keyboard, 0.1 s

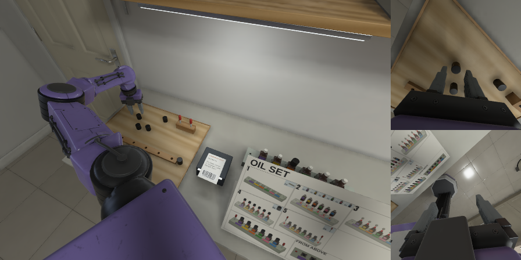R 376 295 -144, 0 100 0, 60 0 -80, 94. L -309 613 646, 0 100 0, 100 0 9, 42. Base. Head 53 50. Camera 1537, 0 77 64, 100 0 0

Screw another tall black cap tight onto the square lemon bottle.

L> f8
